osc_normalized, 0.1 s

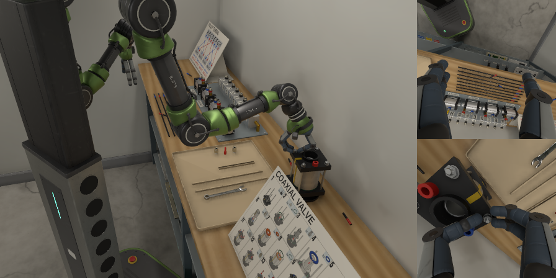R 505 -488 1029, 0 0 -100, -34 94 0, 12, tips 0 -15 129, 12 14 131, -12 14 131. L 414 320 1136, 0 0 -100, 42 91 0, 126, tips 0 75 145, 12 -74 147, -12 -74 147. Base. Camera -518 -900 1780, 65 52 -55, 63 -78 1

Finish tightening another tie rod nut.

[0.000, 0.000, 0.000, 0.000, 0.000, 0.000, 0.93, 0.000, 0.016, 0.000, 0.000, -0.016, 0.000, 0.000, -0.015, -0.003, 0.000, 0.000, 0.000, 0.000, 0.000, 0.000, -1.00, 0.000, 0.000, 0.000, 0.000, 0.000, 0.000, 0.000, 0.000, 0.000, 0.000, 0.000, 0.000]
